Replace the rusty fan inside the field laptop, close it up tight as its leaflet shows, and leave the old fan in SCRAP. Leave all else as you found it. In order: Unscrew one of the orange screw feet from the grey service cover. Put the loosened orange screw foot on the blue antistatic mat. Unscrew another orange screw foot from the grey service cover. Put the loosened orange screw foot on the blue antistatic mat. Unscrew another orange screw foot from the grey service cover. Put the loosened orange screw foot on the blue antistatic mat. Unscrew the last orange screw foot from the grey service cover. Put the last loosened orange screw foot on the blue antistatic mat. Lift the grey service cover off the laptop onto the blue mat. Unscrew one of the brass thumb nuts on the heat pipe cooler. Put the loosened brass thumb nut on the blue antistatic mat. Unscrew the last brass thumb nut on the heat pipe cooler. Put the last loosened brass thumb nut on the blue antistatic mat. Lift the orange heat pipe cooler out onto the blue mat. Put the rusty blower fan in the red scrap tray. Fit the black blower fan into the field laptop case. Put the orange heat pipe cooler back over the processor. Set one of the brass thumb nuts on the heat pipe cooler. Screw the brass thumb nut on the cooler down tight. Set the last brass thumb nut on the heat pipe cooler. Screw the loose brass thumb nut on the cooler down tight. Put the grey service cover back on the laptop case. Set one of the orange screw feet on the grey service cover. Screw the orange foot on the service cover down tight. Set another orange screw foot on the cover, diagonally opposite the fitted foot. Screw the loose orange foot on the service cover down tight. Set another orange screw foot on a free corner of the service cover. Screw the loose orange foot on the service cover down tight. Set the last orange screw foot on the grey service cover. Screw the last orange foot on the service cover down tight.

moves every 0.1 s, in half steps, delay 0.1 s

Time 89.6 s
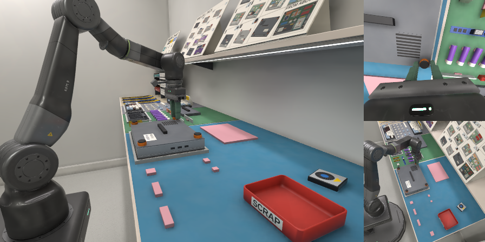C514 R491551463500600500471500596032e425459407

R498498499500622500500
R500498500500622500500
R499498497500622500500
R499500497500622500500
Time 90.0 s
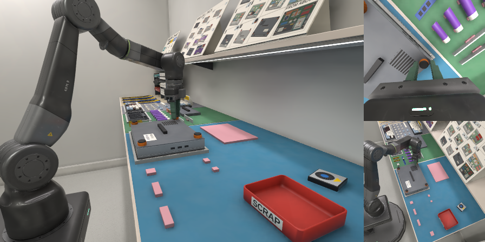C514 R491551463500600500557500582032e425459407

R499498497501614498500
R498498499501572498500
R499498497502526501500
R499498497502504501500
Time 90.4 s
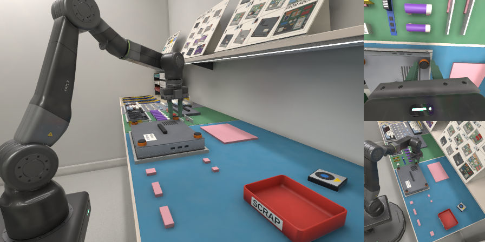C514 R491551463500600500591500541032e425459407

hold
hold
R500498500500494500489
R501498498500480500500
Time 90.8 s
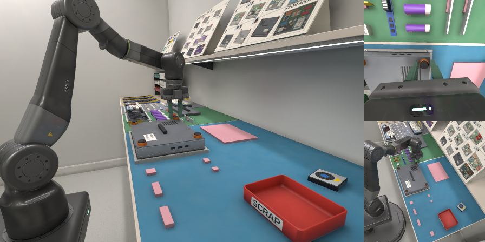C514 R491551463500600500591500542032e425459407

R499500497500442500500
R499498497500402500500
R500498500501382498500
R500498500501378498500
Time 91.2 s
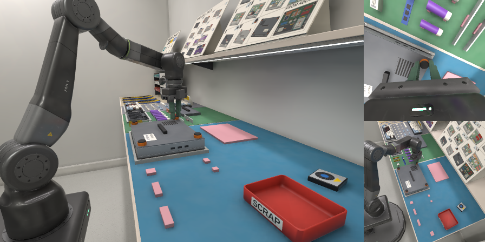C514 R491551463500600500550500587024e425459407

R500498500500378500500
R500498500500378500500
R500498500500378500500
R500498500500378500500
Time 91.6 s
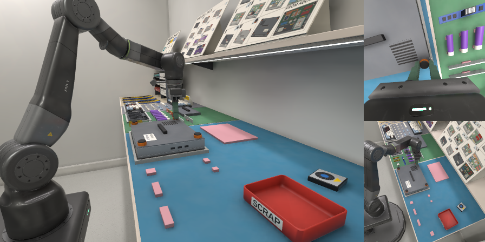C514 R491551463500600500463500593024e425459407

R501498498500378500500
R501498498501378498500
R501498498501378498500
R501498498500378500500
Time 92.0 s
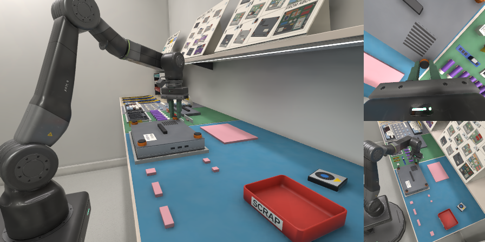C514 R491551463500600500404500529024e425459407

R501498498500378500500
R501498498500378500500
R501498498500378500500
R501498498501378498500
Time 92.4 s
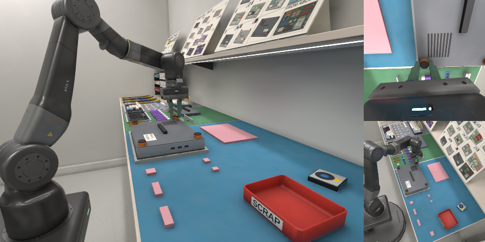C514 R490551463500600500417500444024e425459407

R501498498501378498500
R501498498500378500500
R503496499500378500500
R503494499501378498500
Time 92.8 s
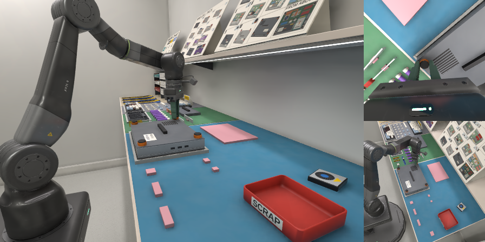C514 R490551463500600500492500400024e425459407

R503494499501378498500
R503492499501386498500
R500494500500428500500
R500496500500472500500
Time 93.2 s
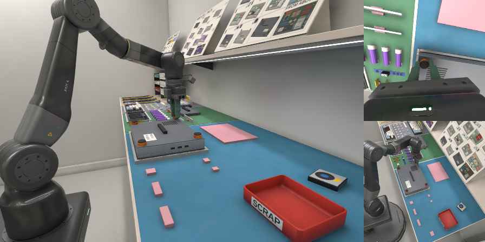C514 R491550463500600500562500422024e425459407

hold
hold
R499486491503534499500
R500474481503570499500
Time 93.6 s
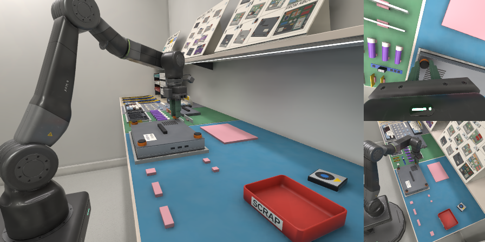C514 R491549463500600500557500418024e424459406

R497474454500590500500
R497486427499598502500
R497492401500602500500
R496496386500602500500
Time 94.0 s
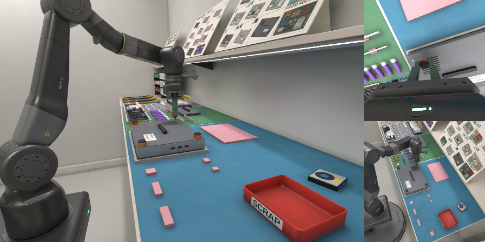C514 R491546449500600501490501400024e421455397

R495498377500602500500
R495498377500602500500
R495498377497602501500
R497498378497602501500
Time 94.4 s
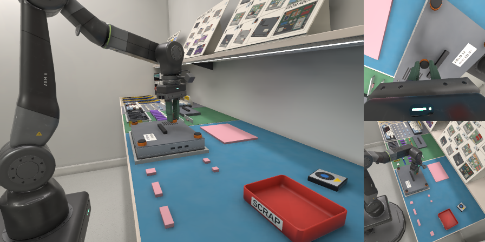C514 R490546423500600501425501434024e414451384

R497498378498602499500
R497498378498602499500
R496500380500602500500
R497506384499602502500
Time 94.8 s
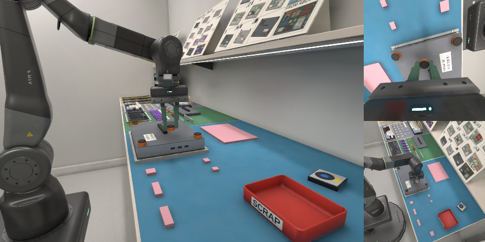C514 R489546397500600501400500504024e407449376

R497524401497602501500
R500544423497602501500
R500556451498602499500
R499558474500602500500
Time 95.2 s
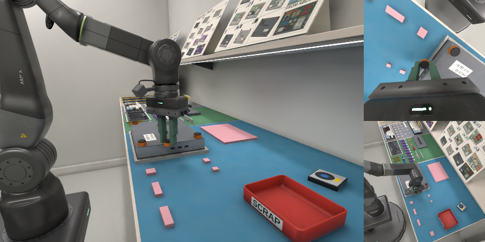C514 R489554381500600500430500571024e409449374

R500550489500600500500
R499540496500592500500
R500528500500558500500
R497516501500522500500
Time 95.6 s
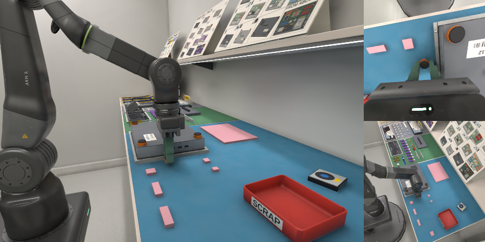C514 R489563379500600500484500599024e414450375

R500506500
R500502500
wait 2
R500500500500500500512
hold
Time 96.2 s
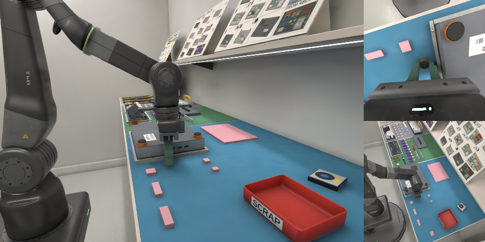C514 R489564379500600500485500599024e415450375

hold
hold
R498490499500516500500
R498474499500546500500
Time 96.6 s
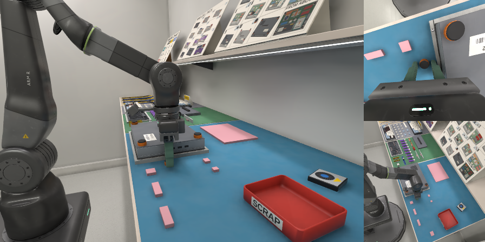C514 R489563379500600500490500599036e414450375

R495454502500570500500
R487434506500586500500
R467432514500592500500
R444444525500594500500
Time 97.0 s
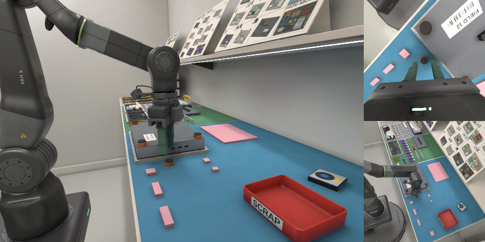C514 R486551381500600500547500588036e405449373

R429468532500594500500
R429488532500594500500
R441506528500594500500
R459518519502596501500
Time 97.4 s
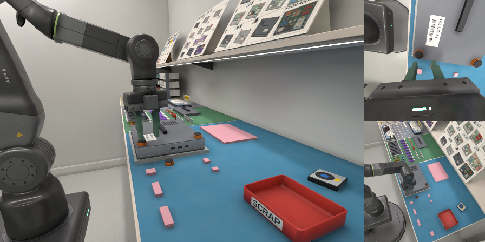C514 R472548387501600500592500538036e391448368

R477524511502578501500
R492522506502546501500
R499516502500520500500
R500506500500508500500
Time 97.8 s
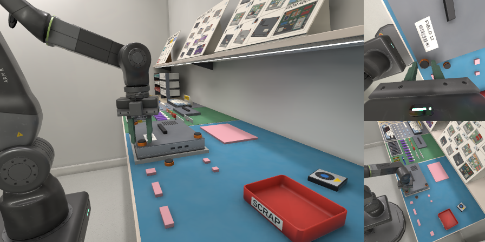C514 R469552389500600500600500500036e391448368

hold
hold
R501500498
R501500498500496500479
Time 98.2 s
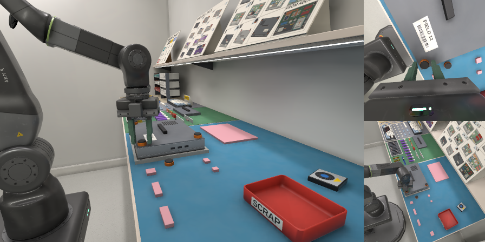C514 R469552388500600500600500499036e390448368

R500500500500490500500
R500500500500464500500
R500500500500420500500
R500500500500390500500
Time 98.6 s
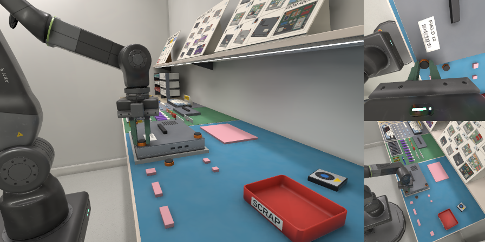C514 R469552388500600500596500529024e391448368

R500500500500378500500
R500500500500378500500
R500500500498378499500
R500500500498378499500
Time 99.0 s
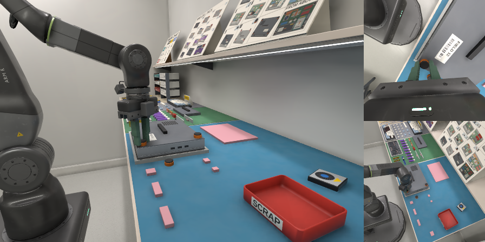C514 R469552388500600500538499592024e391448368

R500500500500378500500
R500500500500378500500
R500500500500378500500
R500500500498378499500
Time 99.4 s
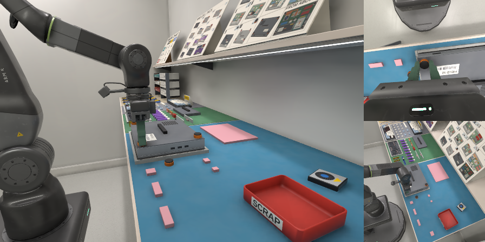C514 R469552389500600501452499588024e391448368

R500500500498378499500
R500500500500378500500
R500500500500378500500
R500500500501378498500
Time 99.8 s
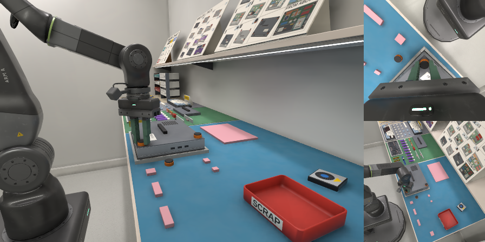C514 R469552389500600500401500517024e391448368

R500500500501378498500
R501500498501378498500
R503500499501376498500
R503500499501378498500
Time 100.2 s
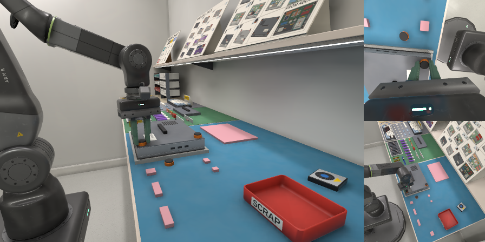C514 R469552389500600500425500433024e391448368

R502500501501378498500
R502500501501378498500
R502500501501378498500
R502500501501404498500
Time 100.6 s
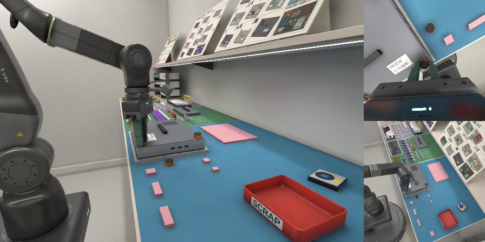C514 R469552388500600500505500400024e391448368

R502500501501452498500
hold
hold
R502500501500506500510
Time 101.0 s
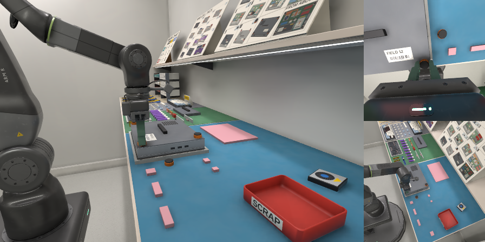C514 R469552388500600500526500404024e391448368

R502500501500520500507
R502500501501560498500
R502500501501600498500
R502500501500620500500
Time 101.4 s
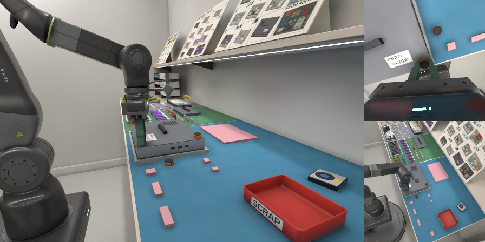C514 R469552389500600500487500401031e391448368

R500500500500624500500
R500498500500622500500
R500498500500622500500
R500500500500622500500
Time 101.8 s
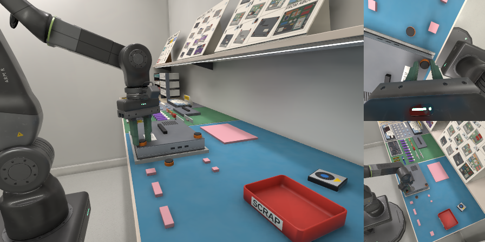C514 R469552389500600500414500449031e391448368

R500500500500622500500
R500500500500622500500
R500500500500622500500
R500500500500622500500
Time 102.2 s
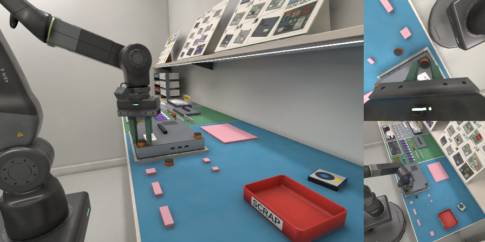C514 R469552389500600500407500535031e391448368

R500500500500622500500
R500500500500622500500
R500500500502622501500
R500500500502622501500
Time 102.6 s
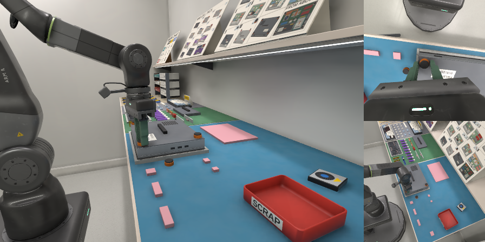C514 R469552389500600500469500595031e391448368

R500500500500622500500
R498500499500622500500
R498500499500622500500
R500498500500622500500
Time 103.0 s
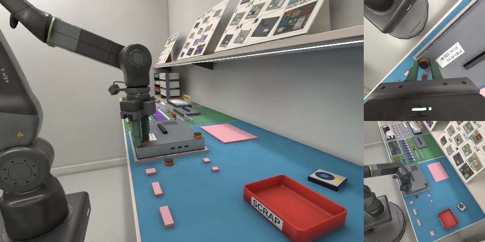C514 R469552389500600500555500583031e391448368

R500500500500622500500
R500500500502622501500
R500500500502622501500
R500500500500622500500
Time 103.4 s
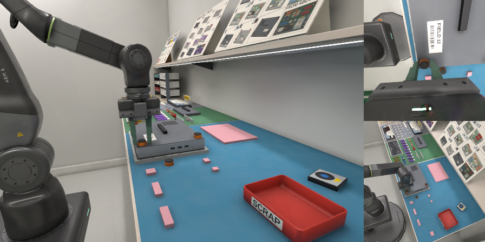C514 R469552389500600500600500509031e391448368

R500500500500622500500
R500500500500622500500
R500498500500614500500
R500498500500572500500
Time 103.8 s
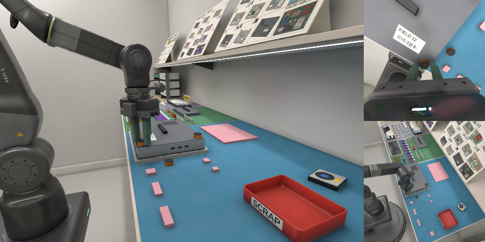C514 R469552389500600500571500429031e391448368

R500500500
R500500500500504500500
hold
hold
hold
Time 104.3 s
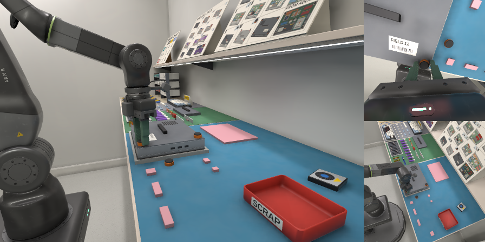C514 R469552389500600500562500421031e391448368

hold
R500502500
R501502503
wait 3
R501500498500494500489
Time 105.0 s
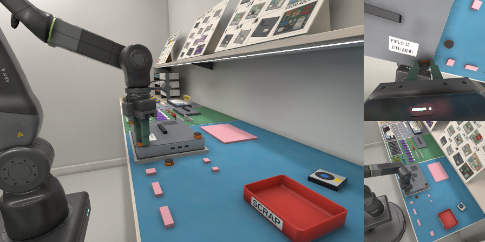C514 R469552389500600500562500421031e391448368

R501500498500480500500
R500500500500442500500
R499500502500402500500
R500500500500382500500
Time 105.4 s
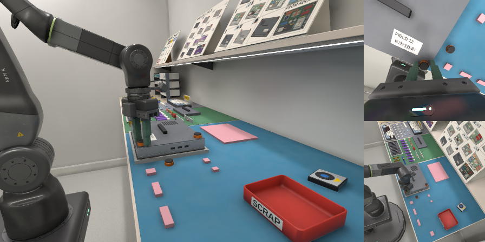C514 R469552389500600500588500452025e391448368

R501498498500378500500
R501498498500378500500
R503498497501378498500
R503498497501378498500
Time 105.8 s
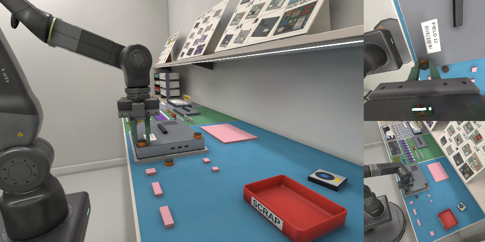C514 R468552389499600501592500539024e391448368

R505498498499378497500
R504498499499378497500
R506498500501378498500
R506498500501378498500
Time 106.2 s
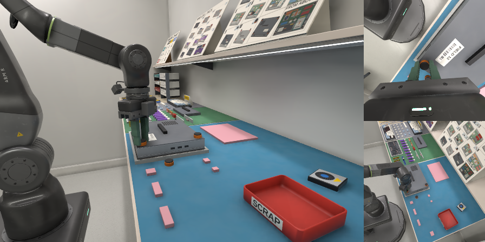C514 R468552389499600500528500596024e391448368

R508498501501378498500
R508498503501378498500
R508498503501378498500
R508498503501378496500
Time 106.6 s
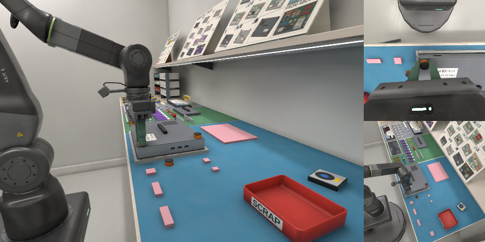C514 R468552388499600499442500582024e391448368

R507498505503378497500
R505498504503378499500
R504498506501378498500
R504498506501378498500
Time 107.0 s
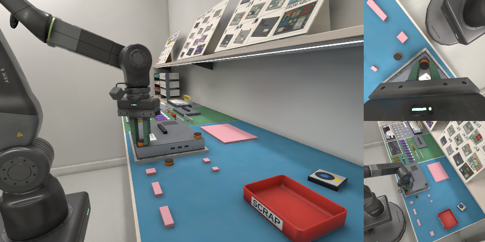C514 R469552388500600499400500506024e391448368

R504498506503378499500
R502498505502378501500
R502498505502378501500
R501498504502376501500
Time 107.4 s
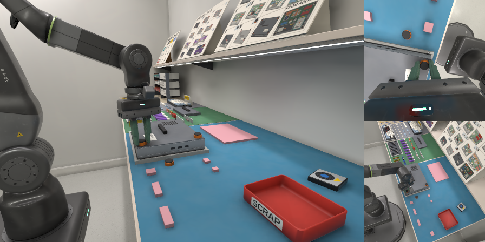C514 R469552388500600499433499426024e391448368

R501498504502378501500
R501498504502378501500
R501498504502386501500
R499498502503428499500
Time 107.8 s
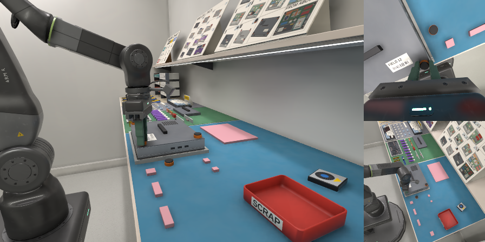C514 R469552389500600499514500401024e391448368

R499498502501472498500
hold
hold
R499498502500508500510
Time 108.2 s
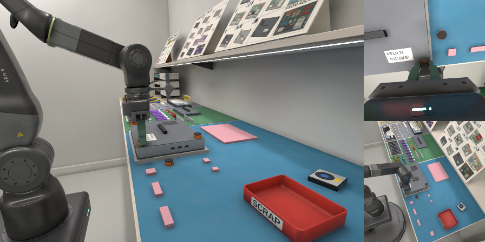C514 R469552389501600500527500404024e391448368

R499498502502522501507
R499498502502560501500
R500498500500598500500
R500500500499618502500
